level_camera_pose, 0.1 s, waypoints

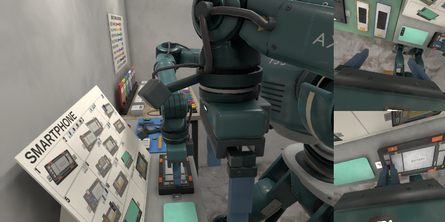R 9 391 518, 1 100 0, -2 0 100, 8. L 65 197 247, 0 100 0, -1 0 100, 110. Base. Camera 1248, -2 35 94, 100 5 0
R502598379501600500498500600008 L516549312500600500499500600110 B500500500

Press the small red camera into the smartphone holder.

R502598379500600501498499600011
